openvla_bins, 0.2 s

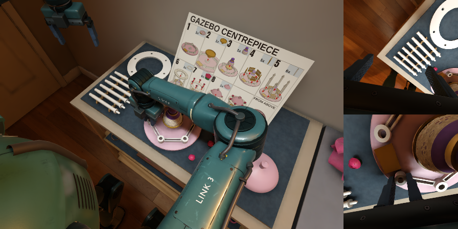R -82 21 701, 0 53 85, 81 50 -31, 24. L -317 -250 646, 0 53 85, 100 7 -5, 110. Base. Camera 647, 0 -53 -85

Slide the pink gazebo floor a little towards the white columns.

128 128 128 128 128 128 31 128 128 128 128 128 128 255 128 128 128
